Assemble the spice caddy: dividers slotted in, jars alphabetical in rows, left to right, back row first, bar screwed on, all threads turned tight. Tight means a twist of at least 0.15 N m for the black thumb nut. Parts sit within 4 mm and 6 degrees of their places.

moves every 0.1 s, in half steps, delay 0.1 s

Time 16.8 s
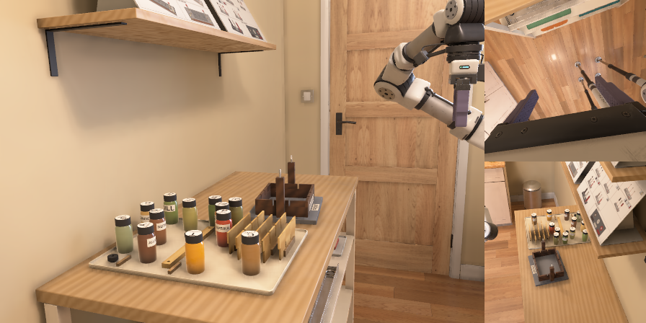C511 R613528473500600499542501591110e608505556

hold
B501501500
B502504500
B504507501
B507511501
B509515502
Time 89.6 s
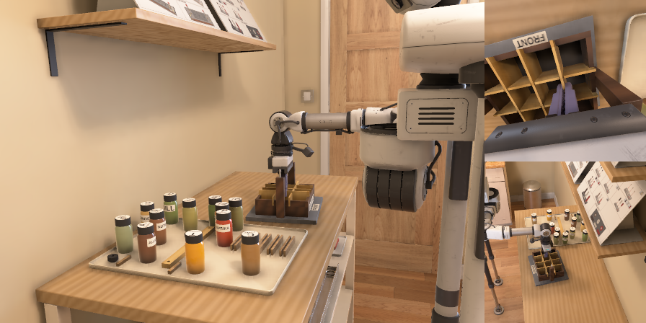C511 R527592565501600500473500404003e607532524

R500506500
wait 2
R500502500500500500540
R500502500500500500540
R500500500500500500540
R500500500500500500540
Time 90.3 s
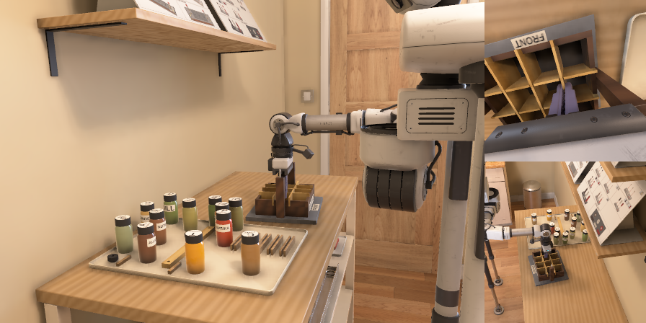C511 R527593565501600500473500404003e607533524

R500500500500500500538
hold
hold
hold
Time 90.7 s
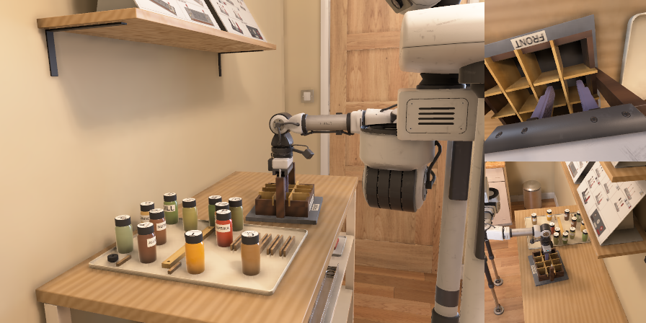C511 R527593565501600500473500404043e607533524

hold
hold
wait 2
R500478500
R498454501
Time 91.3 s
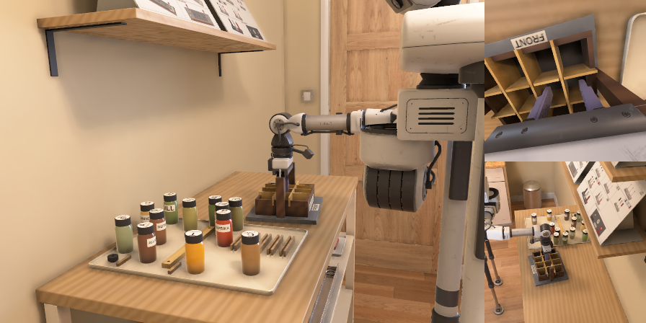C511 R527593565501600500473500404052e607533524

R493432501
R480428501500498500500
R453444503500494500500
R426468502500490500500
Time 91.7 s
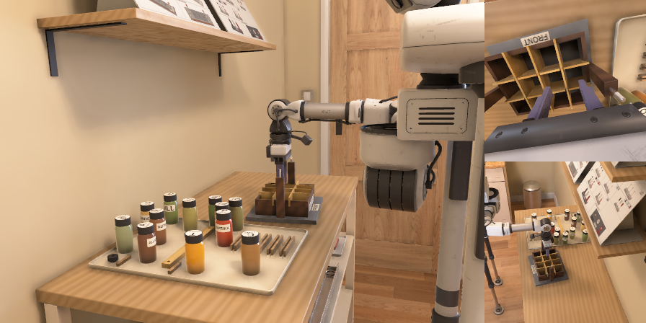C511 R525580566501600500474500403052e605527523

R406486487500486500500
R402492470500482500500
R407494450500482500500
R416494437500482500500
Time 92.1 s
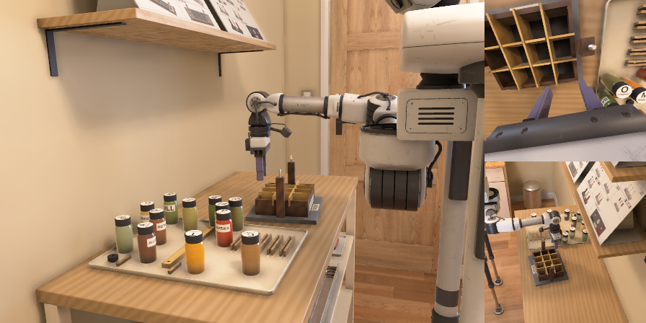C511 R507576563501600500484500401052e590525528

R425496425501482502500
R431496417501480502500
R436494413500480500500
R437494412500482500500
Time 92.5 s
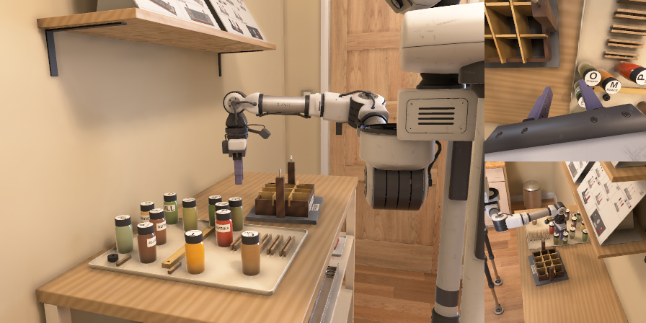C511 R491575548501600501497501400052e579524529

R439494411498482501500
R439494411498482501500
R437494415500482500500
R432496416500482500500
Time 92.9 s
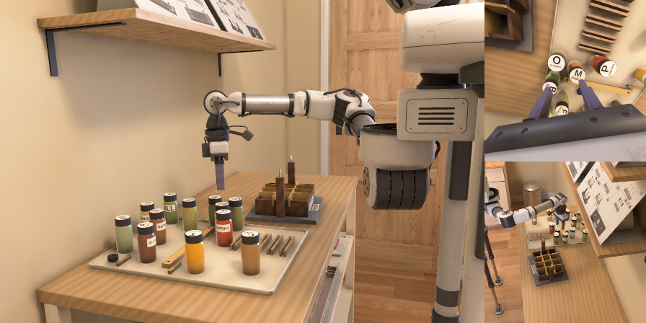C511 R477573529500600500511500401052e568522529

R429496418498480501500
R428494420498480501500
R425494422500482500500
R422494425500482500500
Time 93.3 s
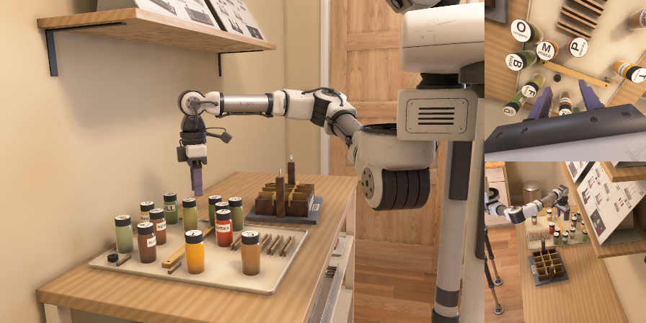C511 R463572511500600500525500403052e552521527

R421496427498480501500
R421496430498480501500
R424500433501482502500
R430506438501484502500
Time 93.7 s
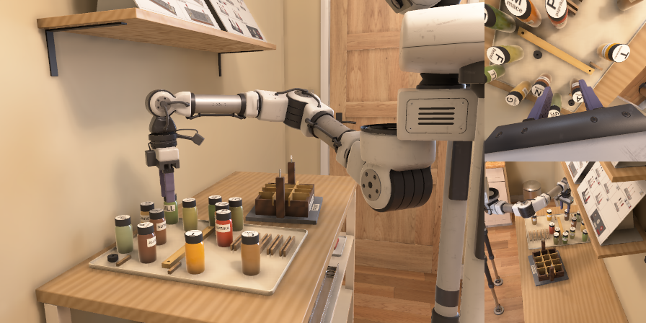C511 R446571496501600500538499407052e533521521

R451518457498490501500
R474526478498494501500
R489520493
hold
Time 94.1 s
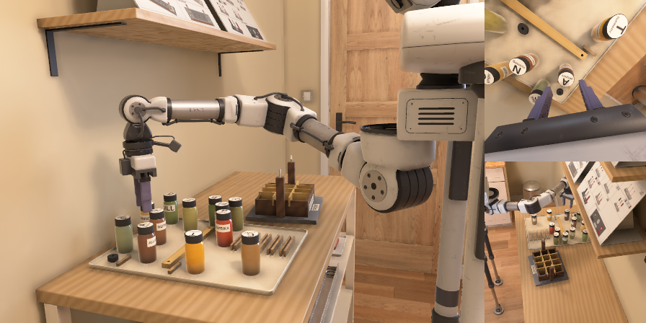C511 R435574486500600500545500411052e521523515

hold
hold
hold
R502514499
R503530497
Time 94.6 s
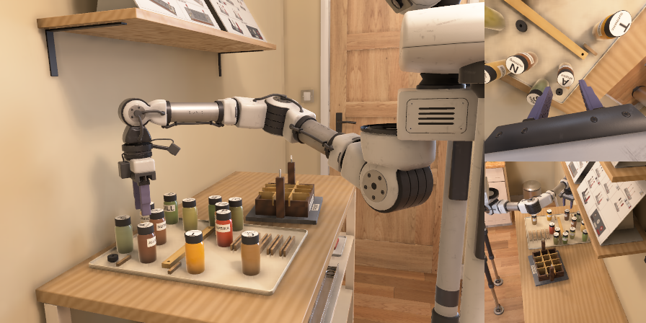C511 R435575486500600500546500411052e521524515

R504544499
R503548500
R500540500
R500528500
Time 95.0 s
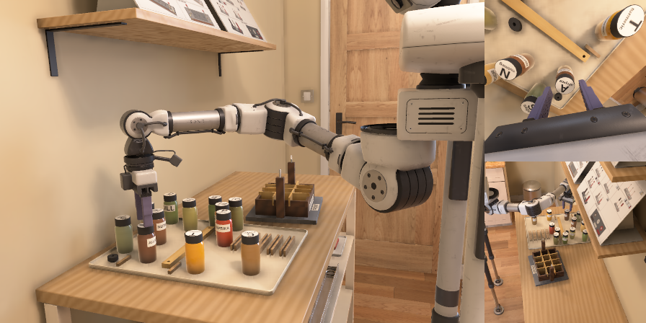C511 R436583485500600500546500411052e521527516

R500514500
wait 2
R500500500500500500460
R500500500500500500460
R500500500500500500460
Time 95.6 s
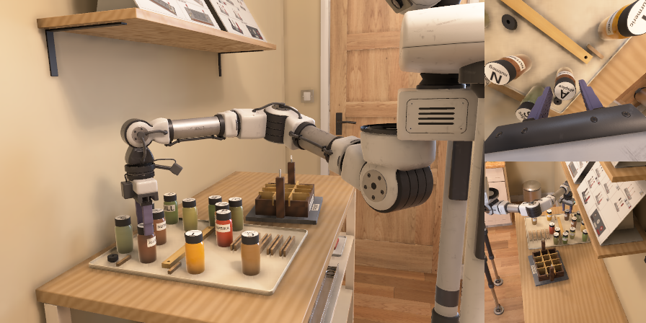C511 R436587485500600500546500411052e521529517

hold
R500500500500500500460
R500500500500500500490
R500500500500500500490
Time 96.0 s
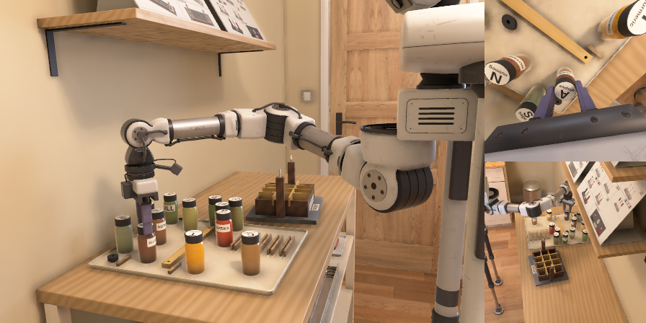C511 R436587485500600500546500411038e521529517

R500500500500500500490
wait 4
R500478500
R503454503
R512434511
R526428525
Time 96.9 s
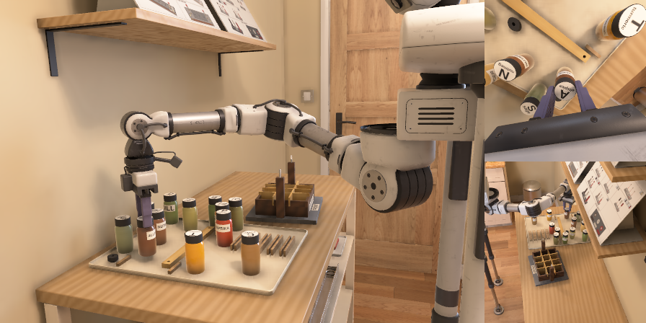C511 R436581486500600500546500411038e521527516

R546440545
R562456563
R573466572
R574466574
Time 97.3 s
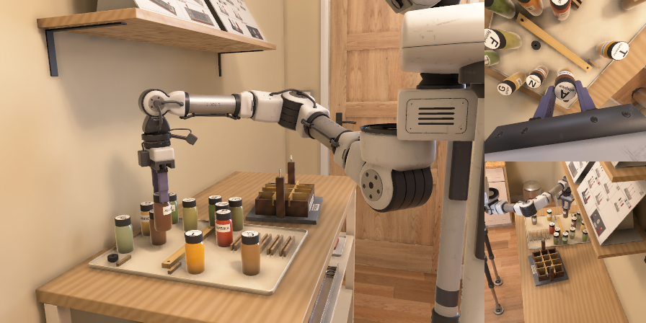C511 R447570496500600500546500411038e531521520

R576468572
R576470572
R574472574
R574476574
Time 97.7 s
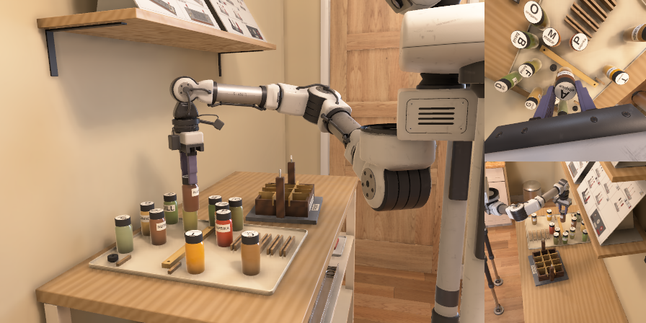C511 R462563512499600500546500411038e549519526

R575482575
R575490575
R577494577
R577496577
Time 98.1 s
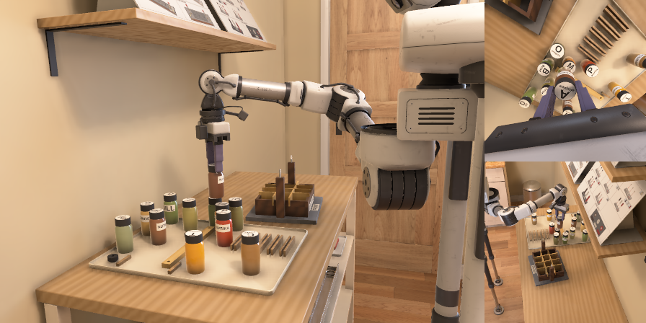C511 R478560528500600500546500411038e565519528

R577496577
R578496575
R578496575
R575496575
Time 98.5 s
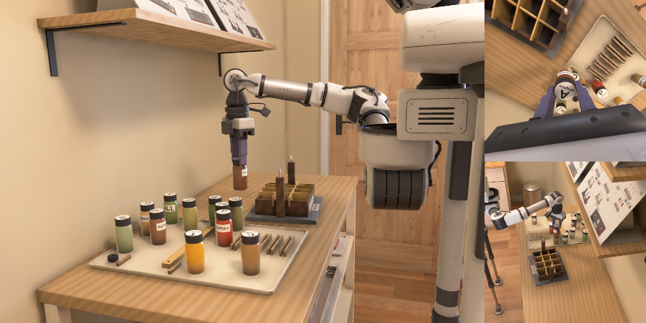C511 R495559544500600500546500411038e580521528

R574496574
R569496570
R553498555
R537498535
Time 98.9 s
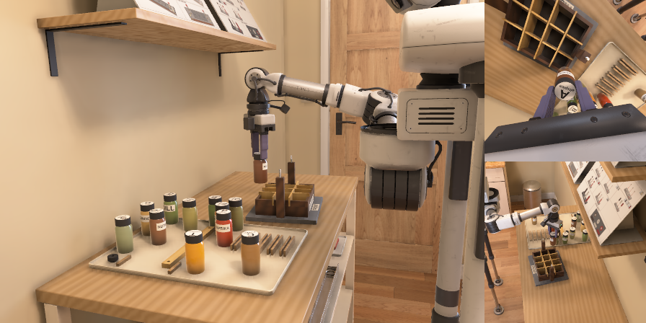C511 R510558560500600500546500411038e590523527

R520498517
hold
hold
hold
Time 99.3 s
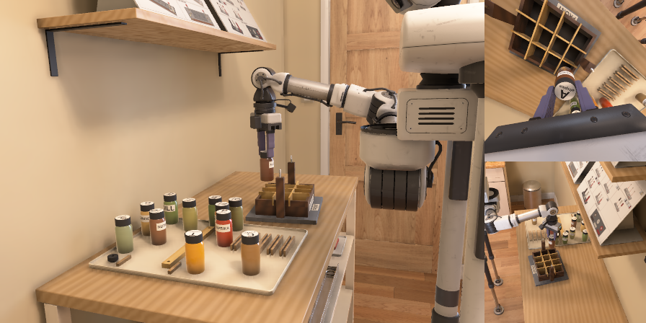C511 R514558563500600500546500411038e593523526

hold
hold
R497520500
R496540501
R497550500
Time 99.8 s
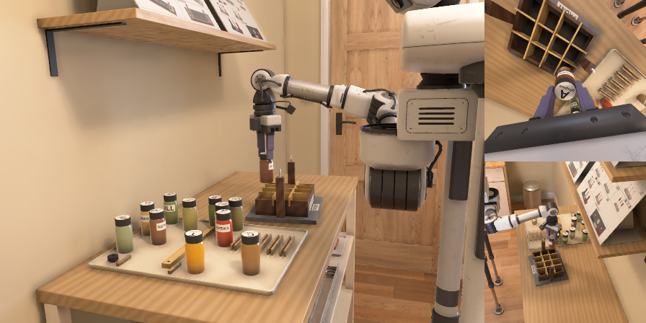C511 R513561563500600500546500411038e593524527

R499546498
R500548500
R500552500
R500558500
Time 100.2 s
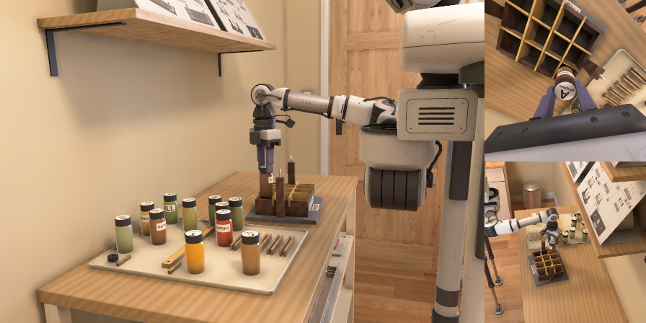C511 R513572563500600500546500411038e594529528

R500558500
R500546500
R500534500
R500518500
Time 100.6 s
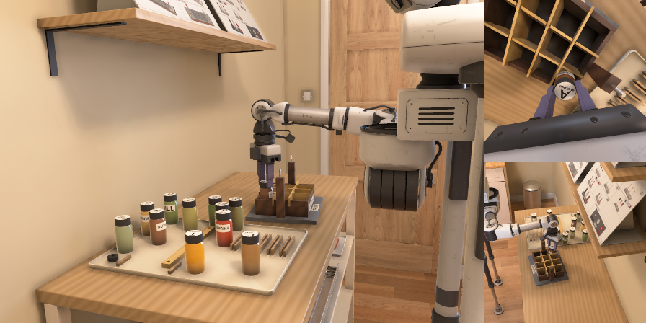C511 R513583563500600500546500411038e596535529

R500510500
hold
hold
R500502500500500500514
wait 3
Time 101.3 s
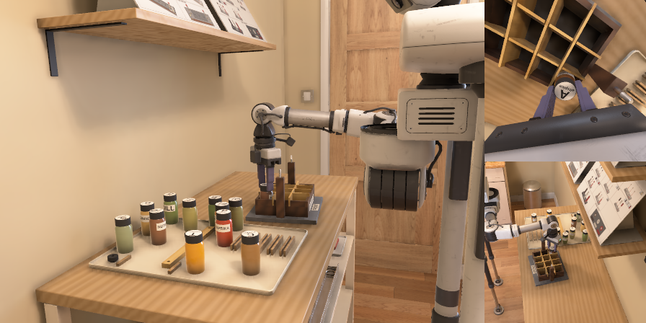C511 R513585563500600500546500411038e596536529

hold
hold
hold
hold
R500478500
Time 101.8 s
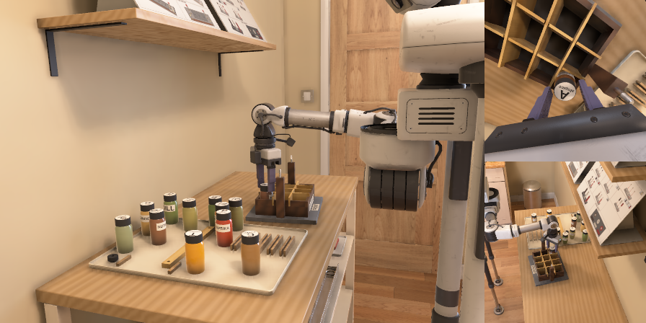C511 R513585563500600500546500411052e596536529

R500454500
R495432497
R485428492500498500500
R462446482
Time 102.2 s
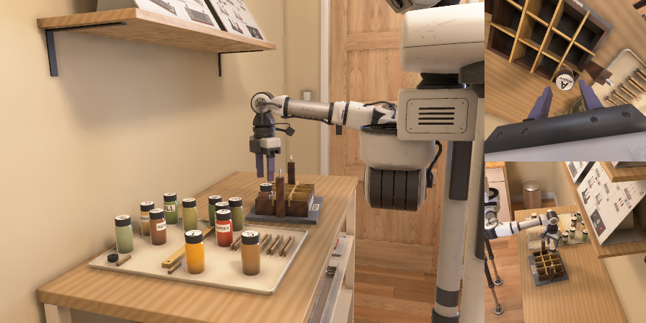C511 R512574562500600500546500411052e595532528

R439472470500496500500
R420494460500494500500
R409502453500494500500
R404504453500494500500
